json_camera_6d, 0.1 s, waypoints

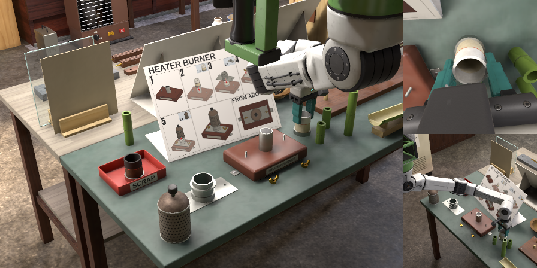R 335 -56 1734, 3 86 51, 80 -32 50, 47. Base. Camera 911, -3 -86 -51
{"arm": {"position": [0.335, -0.056, 1.734], "rotation": [-0.596, -0.398, 0.697, 0.802, -0.323, 0.502], "gripper": 0.047}, "base": [0.000, 0.000, 0.000]}

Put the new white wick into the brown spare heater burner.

{"arm": {"position": [0.333, -0.068, 1.727], "rotation": [-0.594, -0.403, 0.696, 0.804, -0.323, 0.499], "gripper": 0.045}, "base": [0.000, 0.000, -0.001]}
